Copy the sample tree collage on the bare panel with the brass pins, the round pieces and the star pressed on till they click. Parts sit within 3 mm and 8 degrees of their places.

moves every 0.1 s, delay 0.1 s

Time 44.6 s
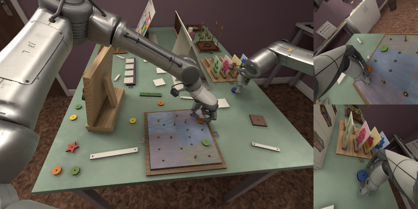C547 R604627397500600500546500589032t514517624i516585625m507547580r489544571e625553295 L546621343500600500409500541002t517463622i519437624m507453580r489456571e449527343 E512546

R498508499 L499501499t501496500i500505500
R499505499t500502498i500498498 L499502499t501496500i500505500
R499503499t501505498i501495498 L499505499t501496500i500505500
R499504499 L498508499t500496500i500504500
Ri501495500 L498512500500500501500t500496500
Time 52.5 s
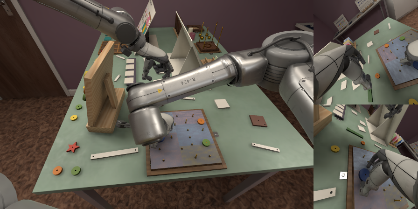C547 R503623325499600499541501591032t514517624i516584624m507547580r489544571e571542320 L501589368500600500402500478024t515477622i517421624m506453580r489457571e413495322 E512546

R500493497t501505498i501494499
R500497497t501507499i501491500
Rt501510499i501490500
R501500498t501508500i500495500
Rt499496500i500499500
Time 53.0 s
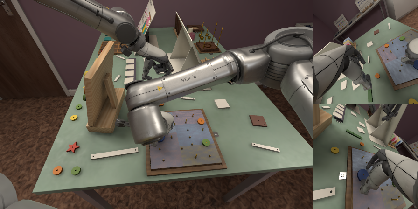C547 R503621324499600500541500591018t516526622i517574624m507547580r489543571e571541320 L501589368500600500402500478024t515477622i517421624m506453580r489457571e413495322 E512546

Rt500500499i501494499m500500498r500500498
Rt500502500i500498500m499500500r501500500
Rt500504500
Rt500500501i500500501r500500501
R501500499t500502500i500495500m500500501
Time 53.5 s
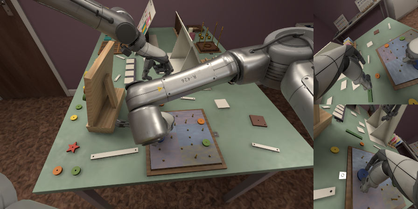C547 R503621324499600500541500591014t516528622i518571624m506547580r490543571e571541320 L501589368500600500402500478024t515477622i517421624m506453580r489457571e413495322 E512546

Rt501505500
R501501499i501494500
Rt501505500i501495500
R500501499t501505500i501495500
Rt501505500i501494500
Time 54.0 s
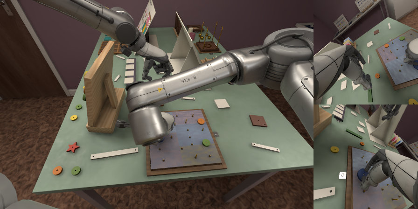C547 R503621324499600500541500591006t517533622i519564624m507547580r489543571e571542320 L501589368500600500402500478024t515477622i517421624m506453580r489457571e413495322 E512546

R501501499t501505500i500495500
R501502499t501505500i500495500
R501504499t501505500i500495499
R500507498500500499500t501505500i500496500
R500511497t501505500
